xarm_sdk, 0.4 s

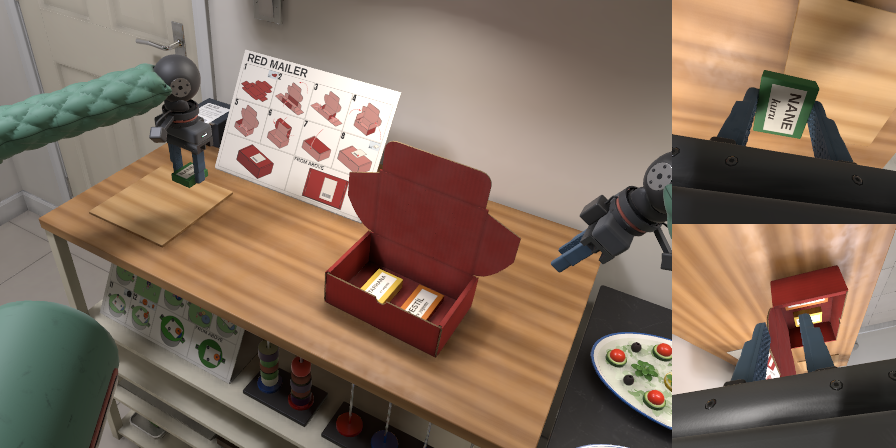R 806 -295 220, 2 50 -87, -100 4 0, 30. L 748 449 137, 1 1 -100, 1 100 1, 49. Base. Camera -3 -335 817, 69 39 -61, 52 -85 4
right.set_servo_cartesian([805.8, -295.1, 219.6, 179.9, 30.0, -92.3])
right.set_gripper_position(235)
left.set_servo_cartesian([748.0, 449.4, 136.6, 179.7, 0.3, 179.3])
left.set_gripper_position(379)
base.move(0.0, 0.0, 0.0)

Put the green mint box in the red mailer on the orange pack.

right.set_servo_cartesian([806.0, -296.0, 219.4, 180.0, 30.0, -92.3])
left.set_servo_cartesian([754.1, 314.5, 134.9, 179.9, 0.0, 178.7])
left.set_gripper_position(365)
